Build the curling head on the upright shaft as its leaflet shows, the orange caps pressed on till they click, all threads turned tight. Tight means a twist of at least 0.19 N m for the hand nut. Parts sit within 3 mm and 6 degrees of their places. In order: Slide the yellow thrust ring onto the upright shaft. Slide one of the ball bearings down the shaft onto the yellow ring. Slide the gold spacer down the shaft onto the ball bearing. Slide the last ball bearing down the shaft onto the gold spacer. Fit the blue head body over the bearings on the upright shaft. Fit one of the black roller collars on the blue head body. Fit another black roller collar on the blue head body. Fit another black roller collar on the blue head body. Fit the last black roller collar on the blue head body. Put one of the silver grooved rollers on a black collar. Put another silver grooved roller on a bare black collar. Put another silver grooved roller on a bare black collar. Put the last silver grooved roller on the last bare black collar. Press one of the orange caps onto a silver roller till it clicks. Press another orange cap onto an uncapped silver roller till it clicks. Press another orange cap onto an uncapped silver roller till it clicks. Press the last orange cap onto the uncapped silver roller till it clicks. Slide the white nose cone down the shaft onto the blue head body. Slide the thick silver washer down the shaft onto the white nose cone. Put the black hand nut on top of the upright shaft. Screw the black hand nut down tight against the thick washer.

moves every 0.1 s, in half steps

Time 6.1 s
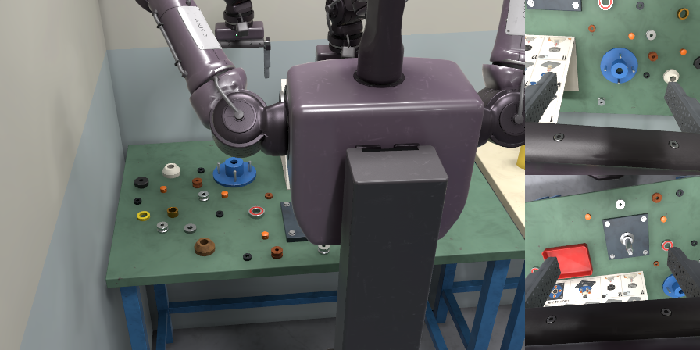C534 R539659551500600500400500497110e612565524 L486667608500600500400500497110e455587539

R503500496 L503498496
R503504496 L503504496
R502518498e497520504 L503518496e505520505
R502534498e498538502 L502534498e505538505
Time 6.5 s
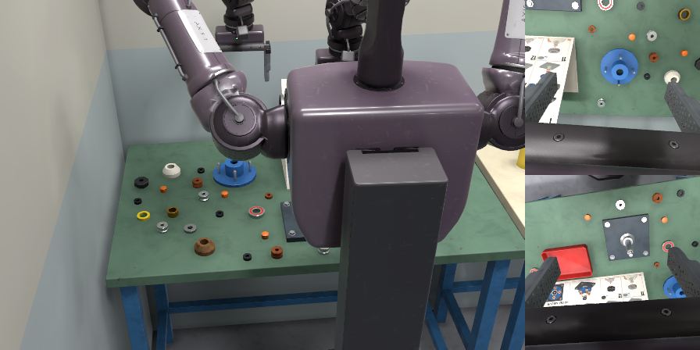C534 R539661551500600500400500497110e612567525 L486669608500600500400500497110e454589539

R502540498e498544500 L502538498e505544505
R502534498e500538500 L502532498e506538503
R503522496e500526500 L503522496e506526503
hold
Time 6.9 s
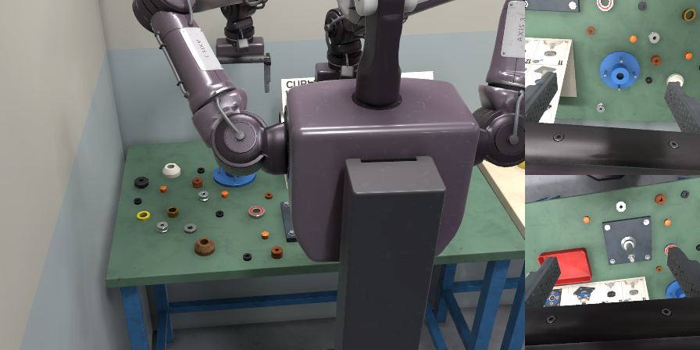C534 R539668551500600500400500497110e612575524 L486677608500600500400500497110e455597539

hold
hold
hold
hold
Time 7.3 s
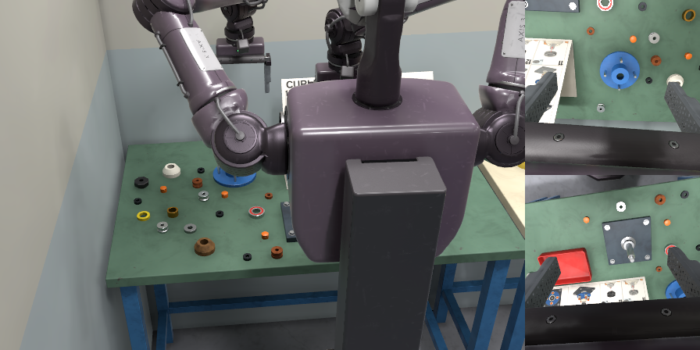C534 R539668551500600500400500497110e612575524 L486677608500600500400500497110e455597539

B502499502
B508495508
B518488518
B528482529
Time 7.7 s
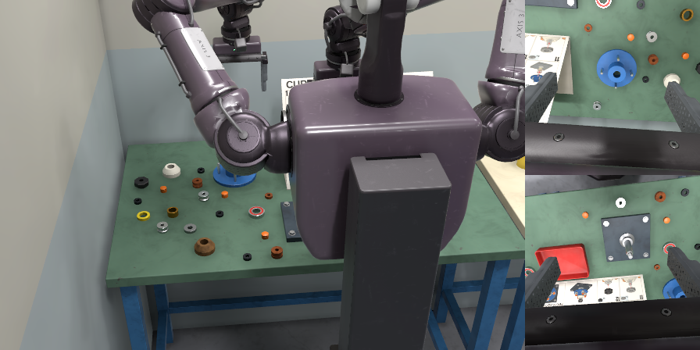C534 R539668555500600500400500493110e613575530 L483677610500600501400500493110e456597541

B536477537
B541474541
B543473543
B542474543
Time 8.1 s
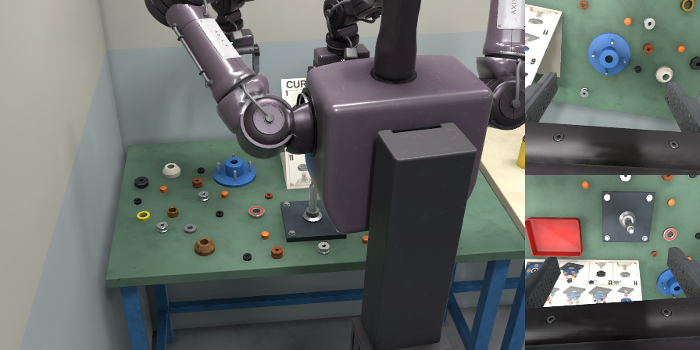C534 R540668575500600499402500481110e616575556 L478678622500600500402500481110e458597548

B538476539
B531480532
B522486524
B513492514
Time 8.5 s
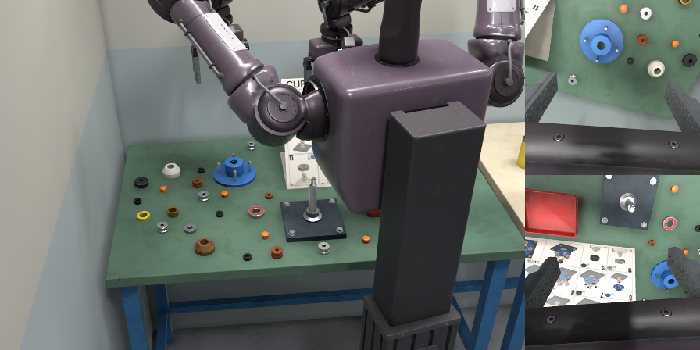C534 R539668586500600499404500472110e616575577 L472677628500600500404500472110e459597552

hold
hold
hold
hold
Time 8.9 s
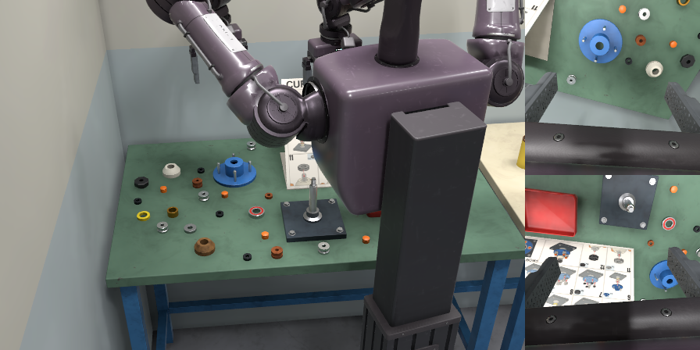C534 R538668585500600500404500472110e615575579 L471677626500600500404500472110e459597552

hold
hold
hold
hold
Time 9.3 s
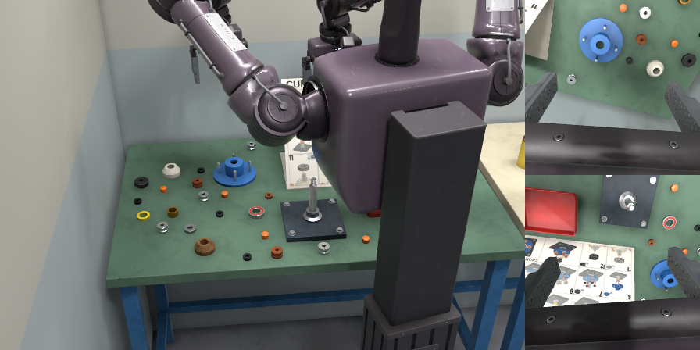C534 R538668586500600500404500472110e615575579 L472677627500600500404500472110e460597553

hold
R520516501500510500460 L484520483496510501460
R539538510500520500460 L466546472491520503460
R554554519500528500460 L453566464488526502460
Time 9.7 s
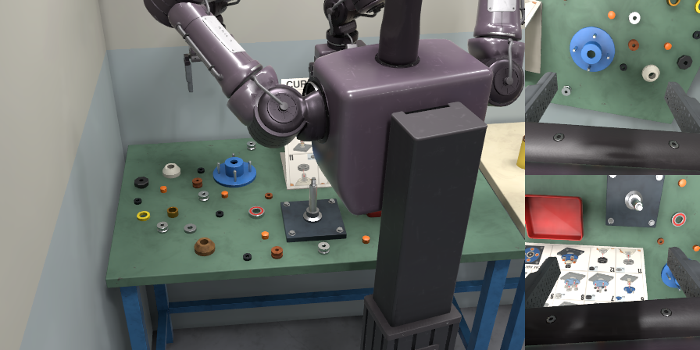C534 R542672587500600500402500479110e617576582 L468682624499600497402498479110e458599553

R564560520500534500500 L444574457485532504500
R568564519500536500500 L441578452485534504500e489520508
R567564515502534500463e536534540 L441576452485532504460e484528510
R567564515502534500500e537542546 L441576450485532504463e480540513
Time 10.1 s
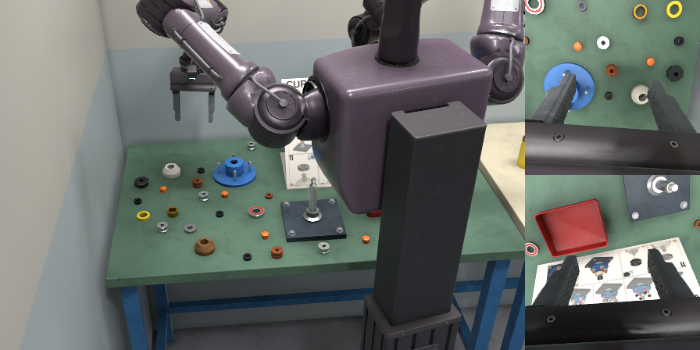C534 R556687592500600500400500506070e626583589 L454700614495599486400496504073e454604553

R568566519500536500500 L439578454485534504500e478546513
R566566519500536500500e540548539 L438578456485534506500e478550513
R566564519502534500500e546562544 L439576454485534506500e478556509
R566564519502534500500e556578545 L439576454485534504500e477558506
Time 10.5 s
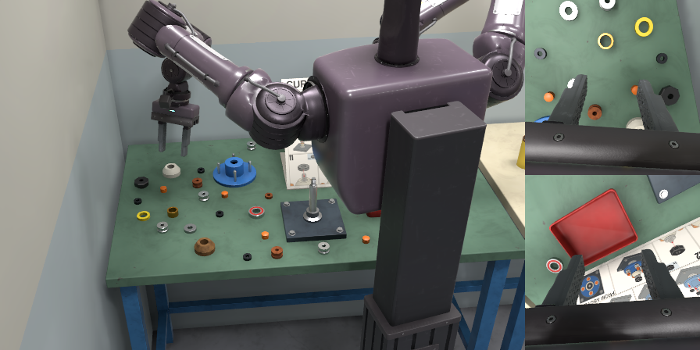C534 R572704597500600500407500536058e636594599 L438720603486596475406495534050e448615555

R566564517500536500500e562592542 L441576454485534504500e483556505
R568566517500536500500e568602529 L441576454485534504500e483560505
R568566519502536498500e571600513 L438574456487532504500e479564503
R566564519502536498500e565586496 L440572456487530504500e484564499
